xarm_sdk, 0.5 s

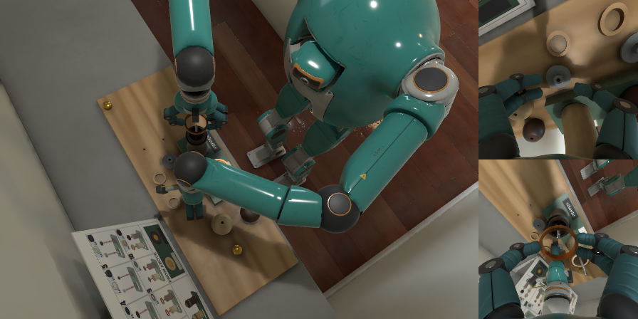R 469 -10 210, 1 -1 -100, -86 51 -1, 49, tips 0 -34 133, 12 32 132, -12 32 133. L 548 103 48, 1 0 -100, -42 -91 0, 43, tips 0 31 129, 12 -30 130, -12 -30 131. Base. Camera 647 326 1010, -25 -24 -94, -84 54 9
right.set_servo_cartesian([469.0, -9.7, 209.9, -179.3, 0.1, -120.5])
right.set_gripper_position(331)
right.move_thumb(0.0, -33.8, 132.5)
right.move_index(11.5, 32.4, 132.1)
right.move_middle(-11.5, 32.4, 132.7)
left.set_servo_cartesian([547.9, 103.4, 47.7, -179.9, -0.5, -24.9])
left.set_gripper_position(291)
left.move_thumb(0.0, 30.6, 129.4)
left.move_index(11.5, -29.6, 130.4)
left.move_middle(-11.5, -29.7, 130.7)
base.move(0.0, 0.0, 0.0)

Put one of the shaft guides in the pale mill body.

right.set_servo_cartesian([470.0, -11.2, 173.4, -179.9, 1.2, -120.0])
right.set_gripper_position(232)
right.move_thumb(0.0, -29.0, 131.8)
right.move_index(11.5, 28.2, 130.8)
right.move_middle(-11.5, 29.2, 132.4)
left.set_servo_cartesian([546.8, 103.1, 18.1, -180.0, 0.2, -25.4])
left.set_gripper_position(293)
left.move_thumb(0.0, 30.2, 128.9)
left.move_index(11.5, -29.9, 130.5)
left.move_middle(-11.5, -30.0, 130.4)
